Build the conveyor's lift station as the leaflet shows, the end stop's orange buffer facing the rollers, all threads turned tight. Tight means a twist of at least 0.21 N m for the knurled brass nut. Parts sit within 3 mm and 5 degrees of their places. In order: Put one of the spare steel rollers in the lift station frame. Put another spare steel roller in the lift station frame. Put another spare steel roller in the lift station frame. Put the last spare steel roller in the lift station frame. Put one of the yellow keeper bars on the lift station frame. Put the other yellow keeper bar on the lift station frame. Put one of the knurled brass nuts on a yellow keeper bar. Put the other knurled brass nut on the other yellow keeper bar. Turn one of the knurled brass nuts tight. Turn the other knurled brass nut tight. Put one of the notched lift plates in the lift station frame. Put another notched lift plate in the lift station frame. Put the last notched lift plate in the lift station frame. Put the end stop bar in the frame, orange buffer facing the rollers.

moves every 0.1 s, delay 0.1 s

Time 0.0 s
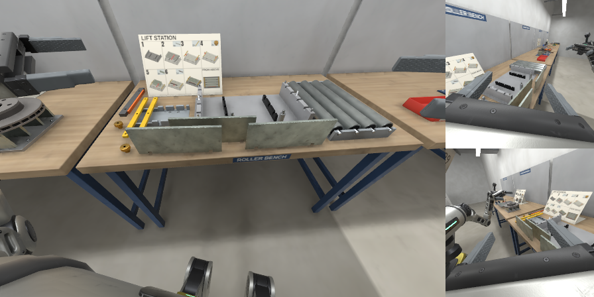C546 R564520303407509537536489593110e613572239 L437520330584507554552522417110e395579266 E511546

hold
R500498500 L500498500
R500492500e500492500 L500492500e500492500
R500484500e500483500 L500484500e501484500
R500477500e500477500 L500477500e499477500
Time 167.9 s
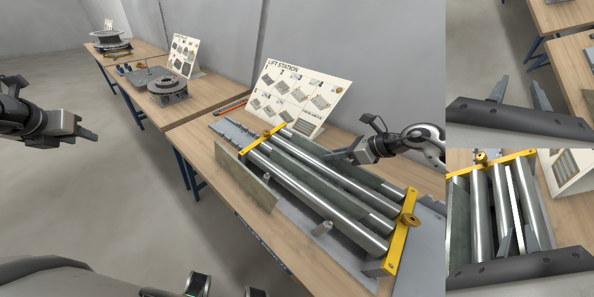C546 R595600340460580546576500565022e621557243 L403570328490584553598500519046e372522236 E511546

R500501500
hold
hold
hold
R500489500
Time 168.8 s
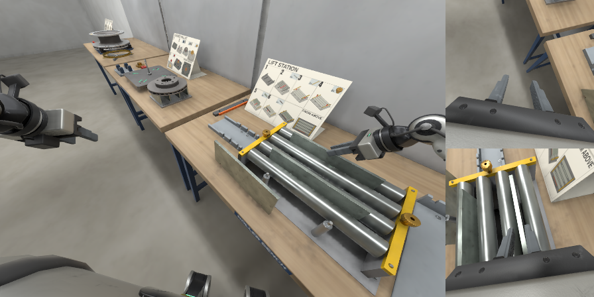C546 R592593340460580546576500565022e622555244 L403569328490584553598500519046e372522236 E511546

R452492493499501499500
R446499493499501500500
R446500493
R446501492500501500500
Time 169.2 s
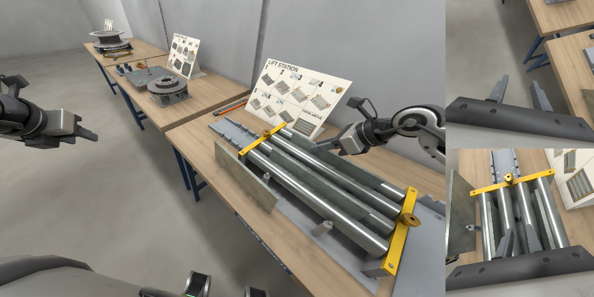C546 R573587337462580546576500564030e621555246 L403569328490584553598500519046e372522236 E511546

R446501492499501500500
R446501492499501500500
R446500493
R446500492500501499500
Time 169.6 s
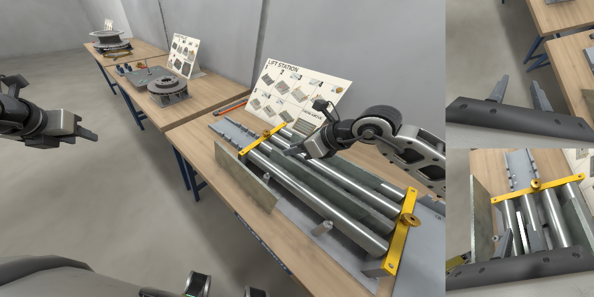C546 R550587334463581546577500563030e615559255 L403569328490584553598500519046e372522236 E511546

R446501492
R447501492499501500500
R450501493499501500500
R461500494
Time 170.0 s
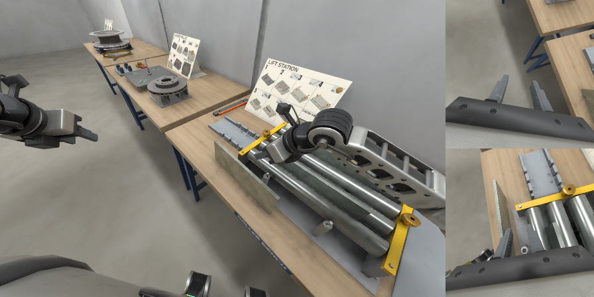C546 R527588330464581545578500562030e603564267 L403569328490584553598500519046e372522236 E511546

R473500496
R486500498
hold
hold
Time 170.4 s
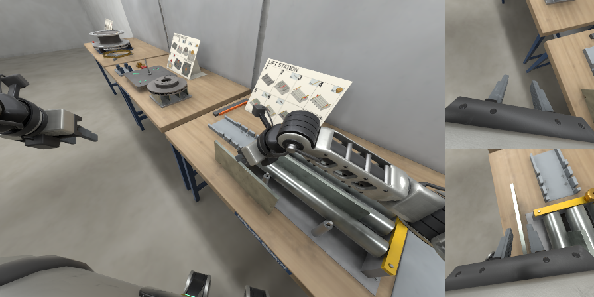C546 R514588329464582545579500562030e595567273 L403569328490584553598500519046e372522236 E511546

hold
R501511499
R500523499
R500529499499500500500
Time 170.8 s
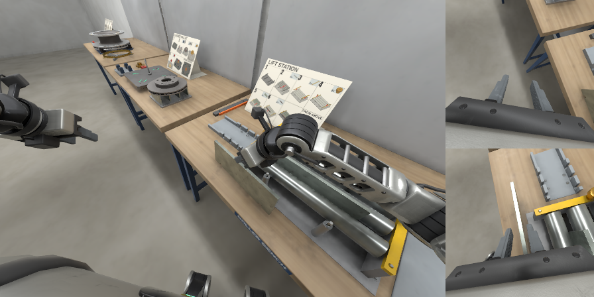C546 R514591328464582545579500562030e595567272 L403569328490584553598500519046e372522236 E511546

R500527500
R500523500
R500517500
R500509500
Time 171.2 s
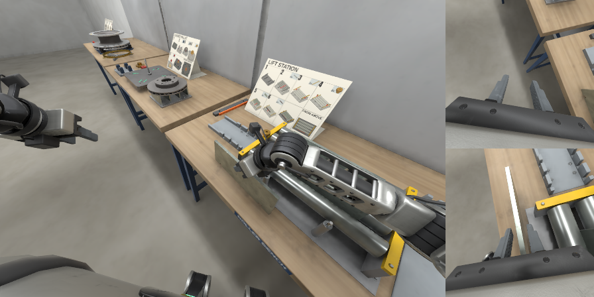C546 R514601328464582545579500562030e595572269 L403569328490584553598500519046e372522236 E511546

hold
hold
R500500500500500500470
hold
hold
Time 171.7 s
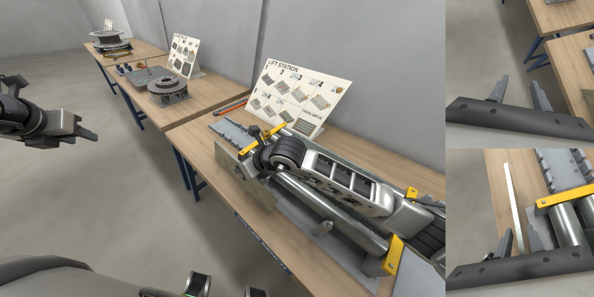C546 R514603328464582545579500562025e595573268 L403569328490584553598500519046e372522236 E511546

hold
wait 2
R500488500
R501475499
R504456500
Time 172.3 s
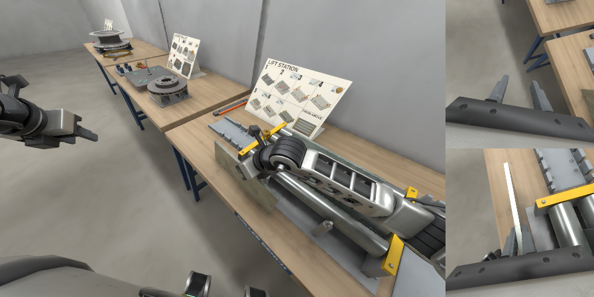C546 R514602328465582544579501562010e595572268 L403569328490584553598500519046e372522236 E511546

R511445497
R523445494
R532451492502499501500
R538457492
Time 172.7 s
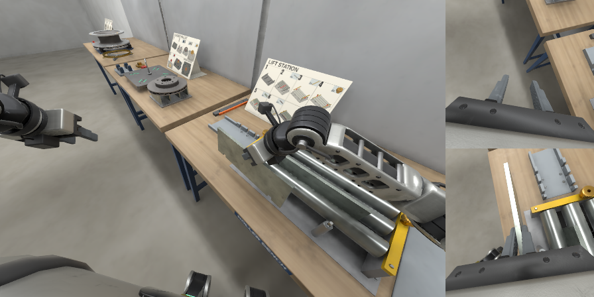C546 R520583327465583544578501562010e599564271 L403569328490584553598500519046e372522236 E511546

R542460492
R546464494501499500500
R549468497
R552475501
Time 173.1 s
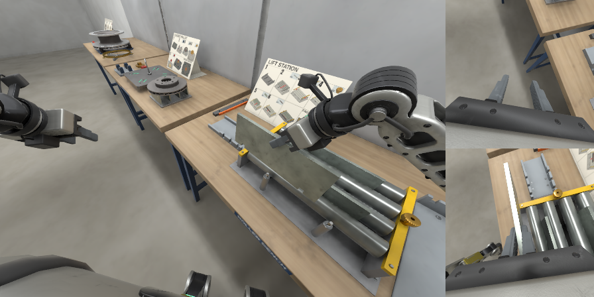C546 R537567323463582543577501564010e611555264 L403569328490584553598500519046e372522236 E511546

R555481504501500500500
R556487506
R556492508500500500500
R555499509500500500500
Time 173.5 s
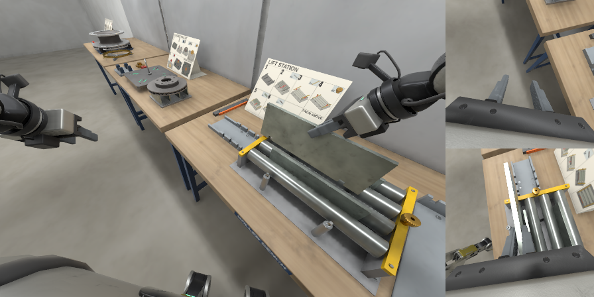C546 R559560325463582543576501565010e620549252 L403569328490584553598500519046e372522236 E511546

R551507509
R536521507501500500500
R519532503
R507533500
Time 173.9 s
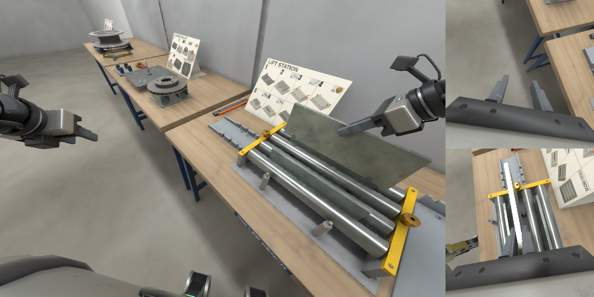C546 R580564329462582543575501566010e624548243 L403569328490584553598500519046e372522236 E511546

R501524499
R499511499
hold
R500497499
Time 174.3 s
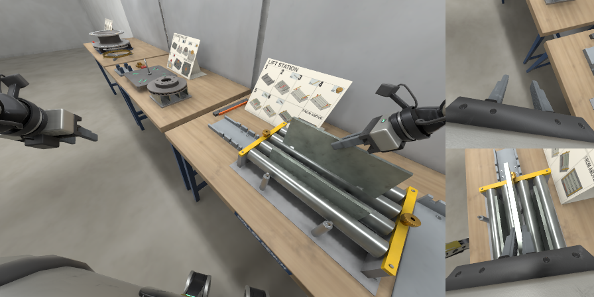C546 R582576329462582543576501565010e624551239 L403569328490584553598500519046e372522236 E511546

hold
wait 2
R499497499
R499496499
hold
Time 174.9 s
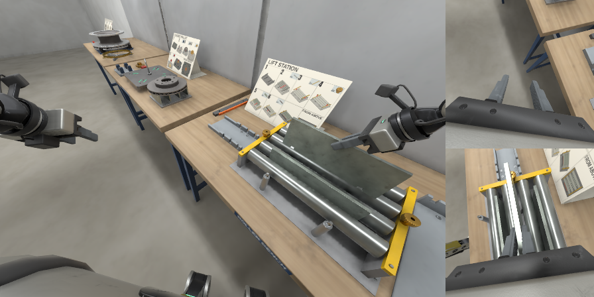C546 R581576329462582543576501565010e624551239 L403569328490584553598500519046e372522236 E511546

hold
hold
R500504500
R500512500
R500520500
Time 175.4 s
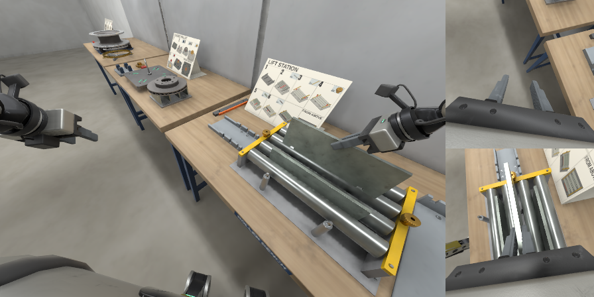C546 R581576329462582543576500565010e624551239 L403569328490584553598500519046e372522236 E511546

R500523499
R500524499
R500523499
R500519499
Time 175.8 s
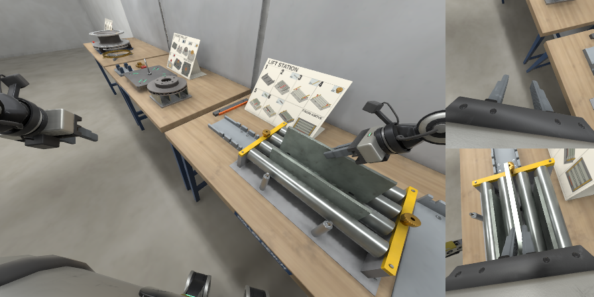C546 R581587329462582543576501565010e623554237 L403569328490584553598500519046e372522236 E511546

R500514499
R500509499
R500508499
R500508499
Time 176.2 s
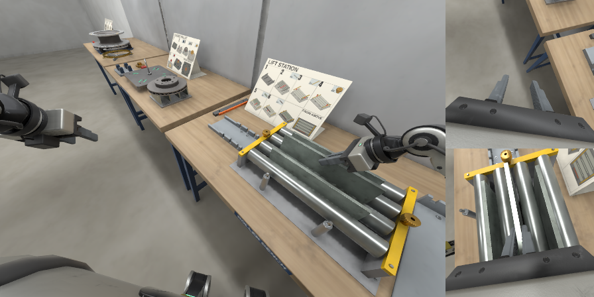C546 R581595329462582543576501565010e622557236 L403569328490584553598500519046e372522236 E511546

R500507499
R500507499
R500507499
R500504499
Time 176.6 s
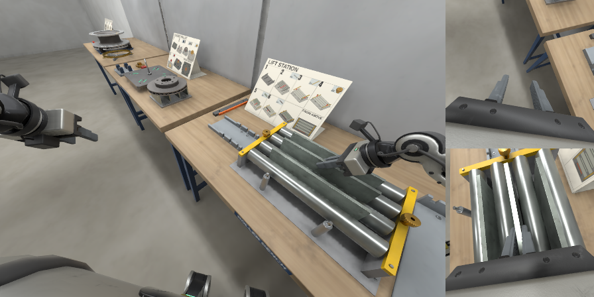C546 R581599329462582543576500565010e622558236 L403569328490584553598500519046e372522236 E511546

hold
hold
R500497499
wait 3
R500500500500500500512
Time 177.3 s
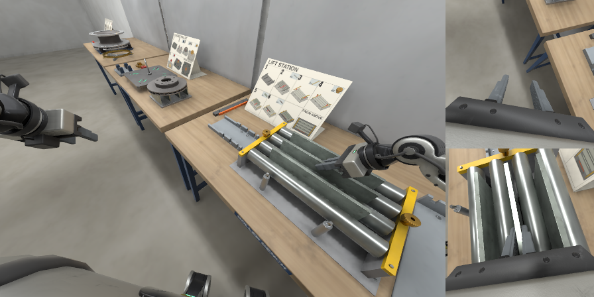C546 R581601329462582543576500565010e622558236 L403569328490584553598500519046e372522236 E511546

hold
hold
hold
R500501499
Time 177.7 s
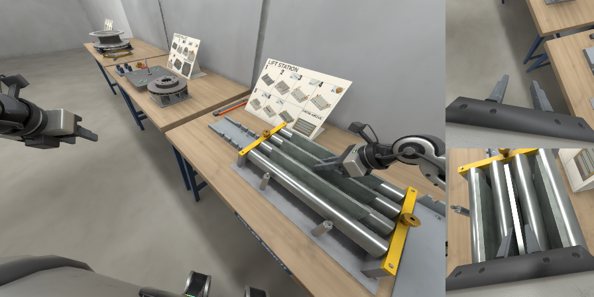C546 R581600329462582544576500566022e622559236 L403570328490584553598500519046e372522236 E511546

hold
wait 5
R500501500
hold
hold
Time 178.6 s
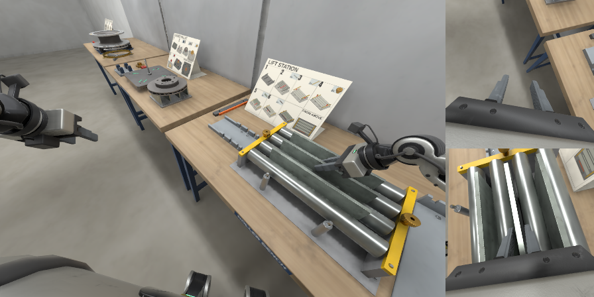C546 R581601329462582543576500565022e622559236 L403569328490584553598500519046e372522236 E511546

hold
R500490500
R501478501500501500500
R505467501500505500500
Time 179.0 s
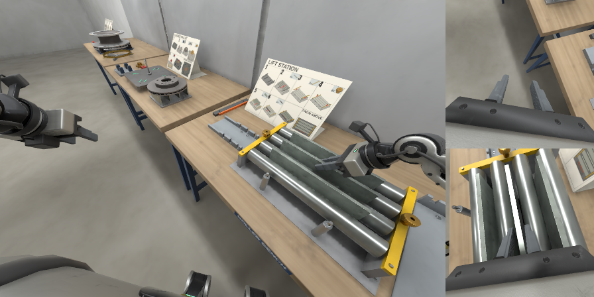C546 R581598329462582543576500565022e622558236 L403569328490584553598500519046e372522236 E511546

R509465501500509500532
R514474502500513500500
R518488502500517500500
R519496502500518500500
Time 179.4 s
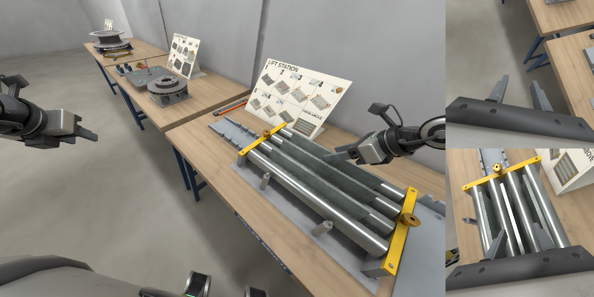C546 R586586330469582549585500553054e624553236 L403569328490584553598500519046e372522236 E511546

R519497501500518500500
R519497501500518500500
R520497501500519500500
R519497502500519500500
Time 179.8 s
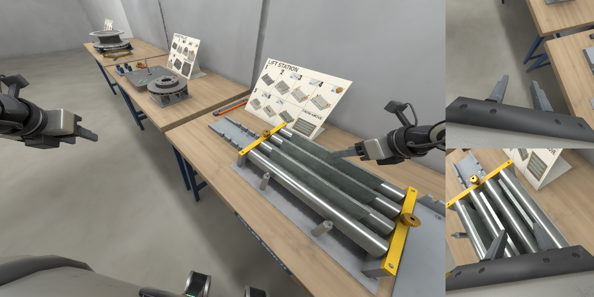C546 R594585330484582555596501528054e625551232 L403569328490584553598500519046e372522236 E511546

R519497501500518499500
R519497501500518499500
R520497500500518500500
R519497500500518500500
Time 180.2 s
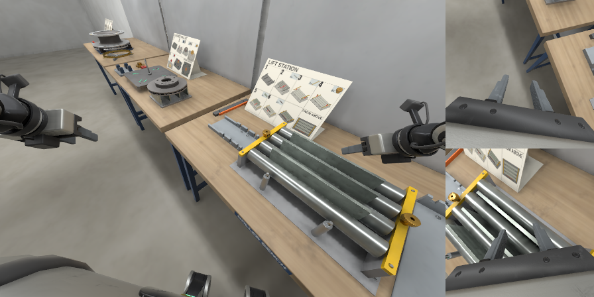C546 R603584331499582557600500501054e626550232 L403569328490584553598500519046e372522236 E511546

R520497500500519500500
R519496500500519500500
R519497500500518500500
R519497500500518500500
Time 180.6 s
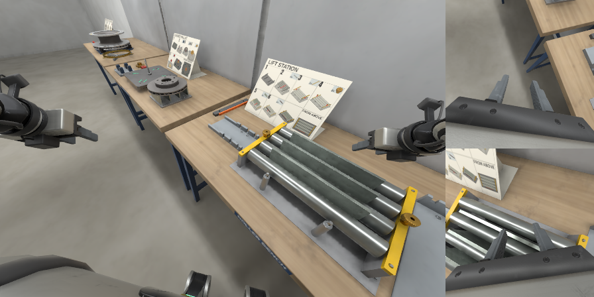C546 R611582331515582555596501474054e625551233 L403569328490584553598500519046e372522236 E511546

R519497500500518500500
R519497499500518500500
R518497499499518500500
R518497499499518499500
